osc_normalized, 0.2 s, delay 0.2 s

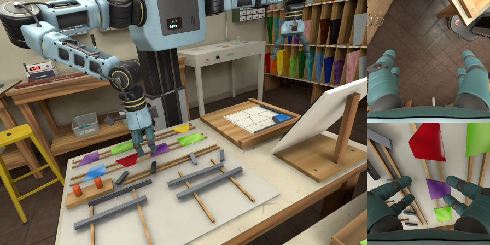R 324 -349 895, 0 5 -100, -88 47 3, 53, tips 19 -35 117, 19 35 118, -19 34 117, -19 -35 118. L 396 336 1041, 0 0 -100, -86 -51 0, 112, tips 19 66 131, 19 -66 131, -19 -66 131, -19 66 131. Base. Camera 818 -554 1211, -74 52 -43, 62 77 -13

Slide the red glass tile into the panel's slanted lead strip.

[-0.033, -0.074, -0.006, -0.014, 0.002, 0.083, 0.05, 0.000, 0.000, 0.000, 0.000, 0.000, 0.000, 0.000, 0.000, 0.000, 0.000, 0.000, 0.000, 0.000, 0.000, 0.000, 0.000, 0.000, 0.000, -1.00, 0.000, 0.000, 0.000, 0.000, 0.000, 0.000, 0.000, 0.000, 0.000, 0.000, 0.000, 0.000, 0.000, 0.000, 0.000]
